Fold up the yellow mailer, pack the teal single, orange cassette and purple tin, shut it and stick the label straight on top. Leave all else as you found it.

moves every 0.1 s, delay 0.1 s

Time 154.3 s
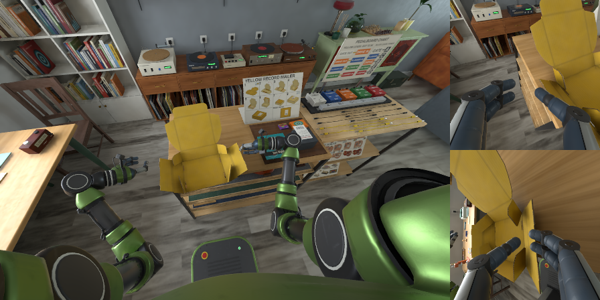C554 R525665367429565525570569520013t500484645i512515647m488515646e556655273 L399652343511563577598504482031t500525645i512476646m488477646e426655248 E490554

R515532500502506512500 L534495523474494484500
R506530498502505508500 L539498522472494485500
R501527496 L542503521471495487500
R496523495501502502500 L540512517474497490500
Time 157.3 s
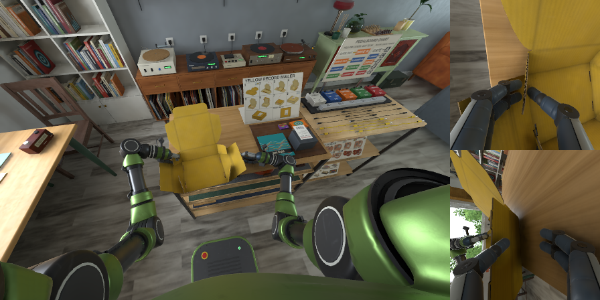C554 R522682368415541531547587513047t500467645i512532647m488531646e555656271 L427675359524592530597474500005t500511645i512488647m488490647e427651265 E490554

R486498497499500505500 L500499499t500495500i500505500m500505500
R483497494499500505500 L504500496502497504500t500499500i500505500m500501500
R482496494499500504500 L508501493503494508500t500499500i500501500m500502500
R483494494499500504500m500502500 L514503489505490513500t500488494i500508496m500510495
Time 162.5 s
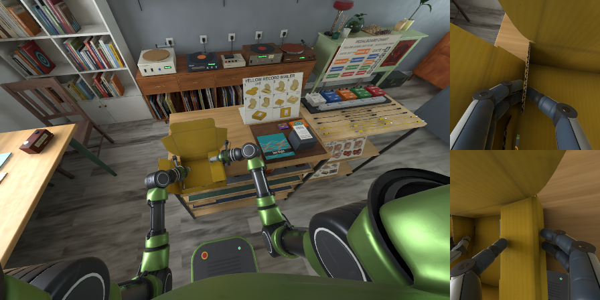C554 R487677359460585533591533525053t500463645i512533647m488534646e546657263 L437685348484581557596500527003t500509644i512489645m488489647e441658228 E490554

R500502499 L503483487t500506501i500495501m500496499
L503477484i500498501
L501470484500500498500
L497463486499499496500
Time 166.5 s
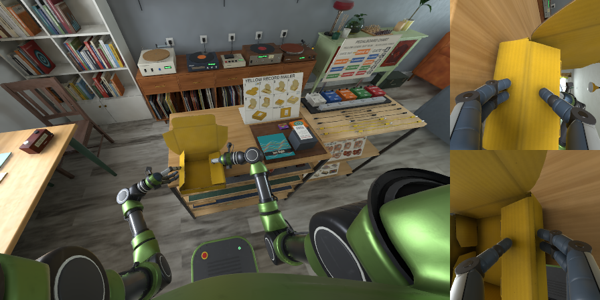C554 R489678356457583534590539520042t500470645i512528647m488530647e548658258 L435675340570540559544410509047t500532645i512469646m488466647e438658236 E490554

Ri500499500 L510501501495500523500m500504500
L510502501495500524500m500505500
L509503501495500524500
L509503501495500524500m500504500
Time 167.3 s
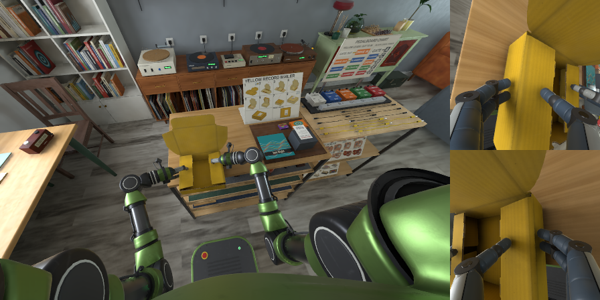C554 R488678356457583534590539520043t500469646i512528647m488530647e548658258 L440677341532580551586453518048t500534646i512469646m488470647e441658232 E490554

L506506500494500524500t500499500
R500501499499500503500 L506507500495500524500t500498500
R501500499498500506500 L505508500495500524500
R502500500497500512500i500499500 L505508500495500523500
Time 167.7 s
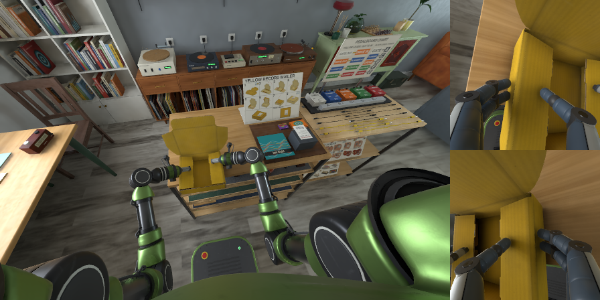C554 R488677356454582534589542519044t500468646i512528647m488531647e548658258 L441679341511588546595477520047t500533646i512469646m488470647e440658232 E490554

R503499500497500515500 L504507500495500520500m500502499
R503499500497500515500 L502505500497500514500
R503499500498500511500
R501499499499500507500 Lt500499500m500502500
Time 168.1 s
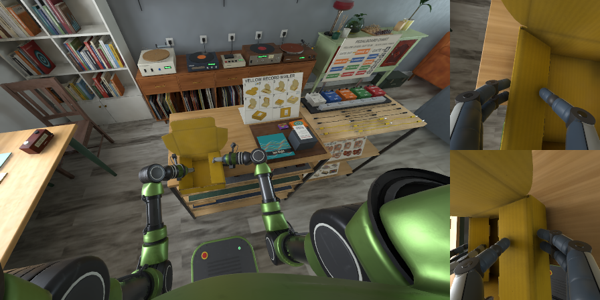C554 R489676356440574530580557518045t500467646i512527647m488531647e548658257 L442680342494590543598496521046t500532646i512469646m488469646e440658233 E490554

R500500499499500502500
R498501499501500496500 Lt500499499
R497502499502500491500
R495503498503500485500
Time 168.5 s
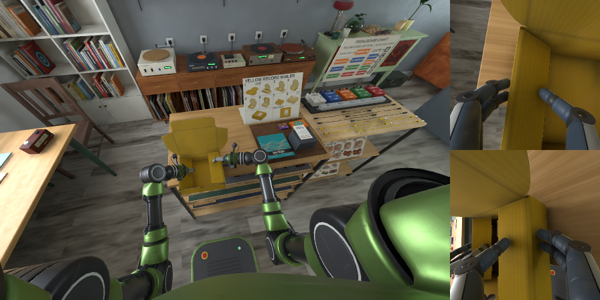C554 R489677356443576531582554518044t500467646i512527647m488530647e548658257 L442680342494590543598496521046t500532645i512469646m488469646e440658233 E490554

R494504498504500482500
R494504496504500480500 L499502498
R495505495504500479500
R496506494504500479500 Lm500503500
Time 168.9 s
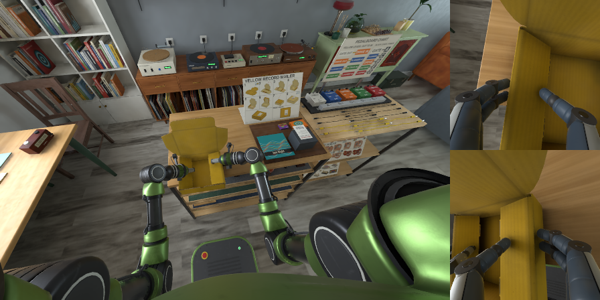C554 R488678355461585535592533520043t500468646i512528647m488529647e547658258 L442680342494590543598496521047t500532645i512469646m488468647e440658233 E490554

R496505494504500480500
R497505494504500480500 Lt500499501
R498505494504500482500
R499504496503500487500
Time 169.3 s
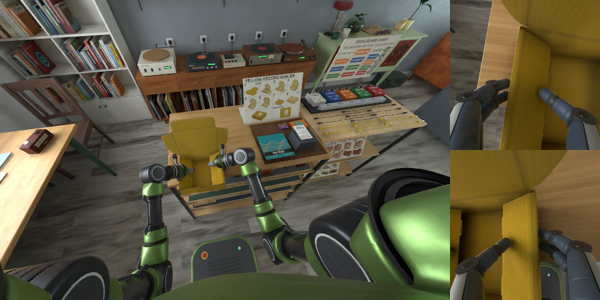C554 R488680354483590540597509521044t500468646i512529647m488529647e546658259 L442680341494590543598496521046t500532646i512469646m488469647e440658233 E490554

Rm500499500
R500501498
hold
hold
R501505490499504498500t500506498i500493498m500495499 L498507498498503502500i500505500m500501500
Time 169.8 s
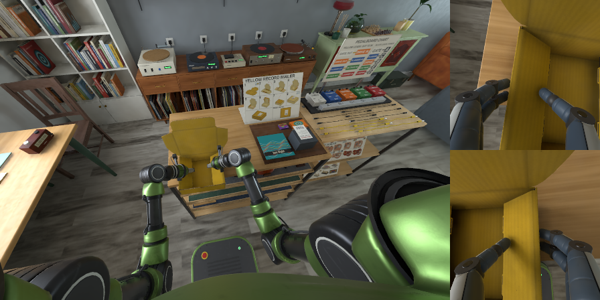C554 R488680353488590541598504522044t500468646i512529647m488529647e546658260 L442680341494590543598496521046t500532646i512469646m488469647e440658233 E490554

R501510483499506496500 L497512498497505504500
R502514483498506494500 L496515498496505505500
R502515490498503493500t500505499i500493499m500495499 L496515498496503505500t500493498i500503499m500505499
R502515497498501493500i500492499m500495499 L497514499496501506500
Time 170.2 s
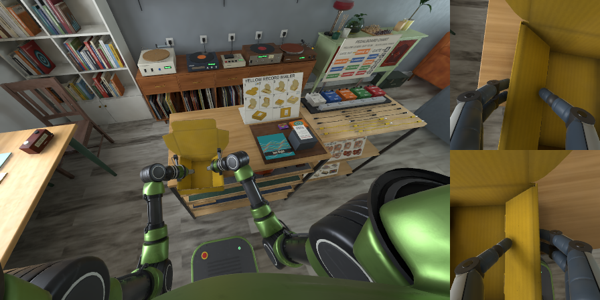C554 R488683349494591540599499516037t500472644i512527646m488526646e547658257 L441683341493591540599501516044t500531646i512471647m488469647e440658235 E490554

R502513500498500493500t500505500i500491499m500495499 L498513499496500507500t500493498i500503499m500505499
R501510500499500493500t500505500i500491498m500494499 L499511499496500507500t500496500i500503500m500504500
R500508499500500494500t500506499i500490498m500494499 L499508499497500505500i500504499m500504499
R500505499500500496500t500506499m500493499 L499505499499500503500t500497500i500505499m500505499
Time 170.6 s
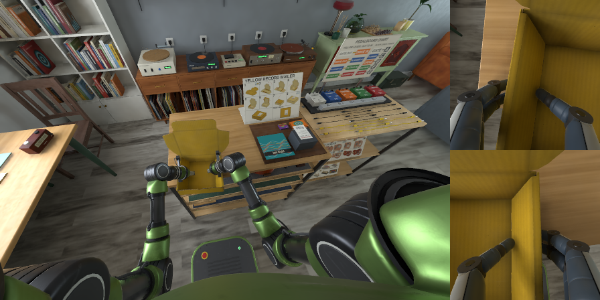C554 R489687349502592539598491515029t500477644i512523646m488522646e546658258 L440687341486592536598509515035t500525644i512473646m488473646e440658236 E490554

Rt500506499m500493499 L499503499t500496500i500507499m500506499
R499503499t500501500i500493499m500496499 L499503499500500501500t500495499m500506499
Rt500498501i500495500m500498500 Lt500495499i500508499m500507499
R499502499t500496501i500496500m500499500 L500502499t500494499i500509499m500508499
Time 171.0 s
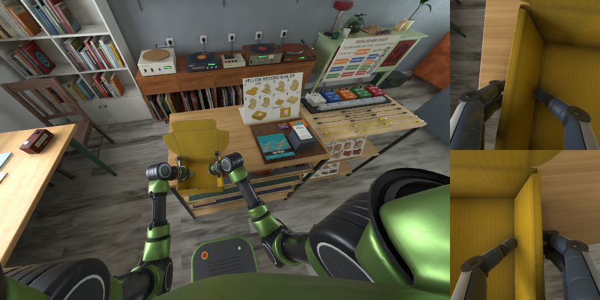C554 R489688349504592539598489515025t500480643i512523646m488521646e545658258 L440688341484592536598511515031t500523644i512475646m488474646e440658236 E490554

Rt500496502i500497500m500500501 Lt500494499i500508499
Rt500497501m500501500 Lt500497499i500505499m500505499
Rt500498501i500497500 Lt500499500i500504499m500504499
Rt500503499i500492498m500496499 Lt500495499i500508498m500508499
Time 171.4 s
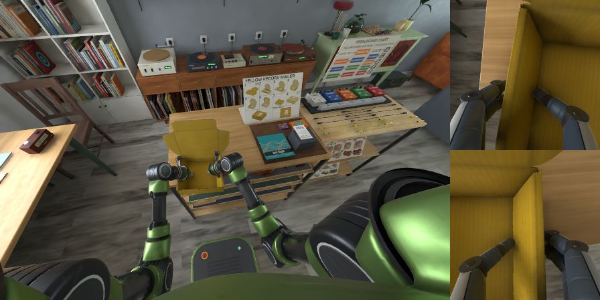C554 R489688349504592539598489515031t500475645i512524647m488523647e546658258 L440688341484592536598511515029t500521644i512476646m488475646e440658236 E490554

R501502500t500514496i500484495m500488497 L500502499t500491497i500512497m500511497
R502502500t500517494i500481494m500486496 L499502499t500489497i500513497m500513497
R503501500500500499500t500517494i500480493m500485495 L498502498499500501500t500489496i500514496m500514496
Rt500515495i500479493m500485495 L498501498t500490497i500514496m500514497
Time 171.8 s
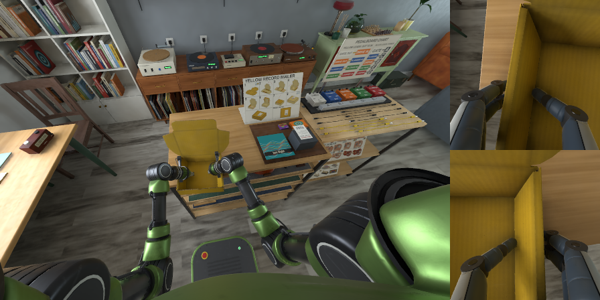C554 R489688349505592539598489515023t500480644i512522646m488519646e546658258 L439688341484592536598511515024t500518644i512478646m488477646e440658236 E490554

R502500500t500515495 Li500514496
Rt500516494i500480493m500486495 L498501498t500488496i500514496m500513496
R502500500500500502500t500517493m500486495 L498501498500500498500i500514496m500513496
R503500500499500504500t500518493i500480492m500486495 L498501498501500495500t500485494i500515495m500515495
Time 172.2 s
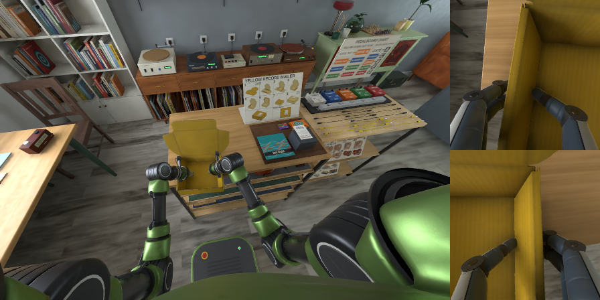C554 R490688349505592539598488515021t500480644i512519646m488517645e546658258 L439688341483592536598512515022t500519644i512480645m488479646e440658236 E490554

R503499500499499507500 L498500498501499492500
R504499500499499509500t500520492i500479492m500485495 L497500498501499491500t500483494i500516495
R503498499499500511500t500517494i500482494m500488496 L497500499501500490500t500482493m500515495
R503498499498500511500 L497499499502500489500
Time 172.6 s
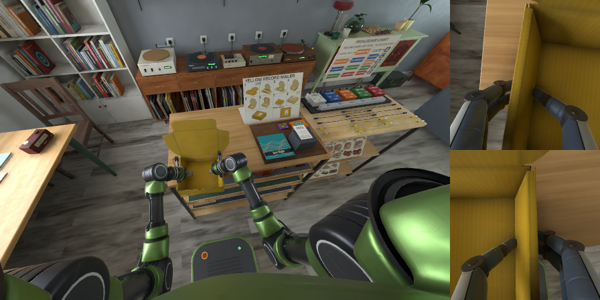C554 R491688349497593538599497516017t500481643i512516645m488514645e547658256 L438688340492593537599503516021t500519644i512482645m488481645e440658235 E490554

R503498499498500511500i500486495 L497499499502500488500t500480491i500515495m500515495
R503498500498500511500t500516494i500486495 L496499499502500489500
R503499500499500511500t500515494i500488495 L497499499502500490500t500478490i500516494m500517494
R502499500499500509500t500518493i500486495m500490497 L498499499502500491500
